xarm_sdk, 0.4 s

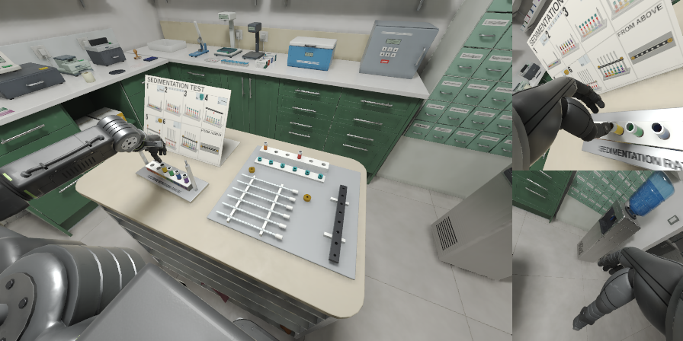R 415 -339 1116, 0 0 -100, 88 -48 0, 81, tips 13 -10 103, 18 89 104, 3 90 105, -11 90 102, -24 88 86. L 393 576 972, 7 5 -100, -82 -56 -8, 23, tips 12 -22 104, 20 -57 105, 5 -57 105, -8 -34 55, -18 -32 50. Base. Head 29 45. Camera 122 41 1396, 62 35 -70, 49 -87 0
right.set_servo_cartesian([415.0, -339.2, 1116.4, 179.7, 0.0, 61.3])
right.set_gripper_position(850)
right.move_thumb(12.6, -10.4, 103.3)
right.move_index(17.7, 89.0, 104.3)
right.move_middle(3.3, 89.6, 105.3)
right.move_ring(-10.5, 89.9, 102.2)
right.move_little(-23.6, 87.9, 85.7)
left.set_servo_cartesian([393.2, 576.3, 971.7, -175.3, 0.3, -55.7])
left.set_gripper_position(238)
left.move_thumb(12.0, -22.0, 104.0)
left.move_index(20.0, -57.5, 105.1)
left.move_middle(5.5, -57.0, 104.6)
left.move_ring(-8.5, -33.6, 55.4)
left.move_little(-18.1, -32.2, 49.6)
base.move(0.0, 0.0, 0.0)
head.move(29.3, 44.7)

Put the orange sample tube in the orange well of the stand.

right.set_servo_cartesian([415.8, -339.4, 1116.2, 179.8, 0.0, 61.3])
left.set_servo_cartesian([469.6, 506.7, 992.4, -172.3, 0.4, -64.6])
left.set_gripper_position(239)
left.move_thumb(12.2, -22.5, 104.0)
left.move_index(19.9, -57.5, 105.1)
left.move_middle(5.4, -56.2, 104.6)
left.move_ring(-8.6, -33.6, 55.0)
left.move_little(-17.6, -32.6, 49.0)
base.move(-0.1, 0.0, 0.0)
head.move(29.2, 44.7)
